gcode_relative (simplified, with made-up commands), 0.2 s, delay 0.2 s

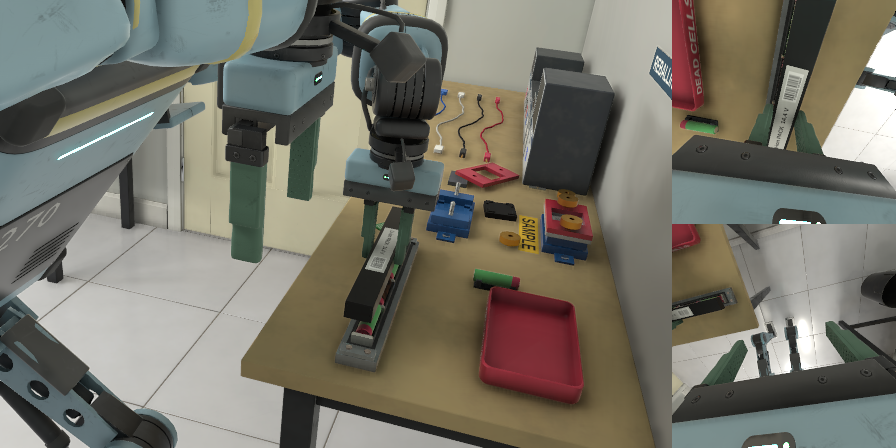R 412 -131 235, 0 0 -100, 0 -100 0, 110. L 460 167 69, 1 0 -100, -100 0 -1, 30. Base. Camera 556 -571 446, -19 88 -42, 96 26 9

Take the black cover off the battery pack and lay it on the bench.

T2 G91 G1 X-20.3 Y0.2 Z-11.9 A-0.4 B0.1 C0.0 S0.0
